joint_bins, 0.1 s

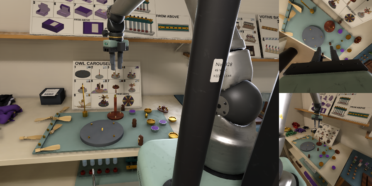R joints -22 26 9 91 -5 64 -7, 507 259 1105, -1 0 -100, 63 -78 0, 30. Torso joints 580. Camera -304 291 1295, 92 -17 -36, -16 -99 4

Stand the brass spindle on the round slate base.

127 140 135 113 122 132 102 69 128
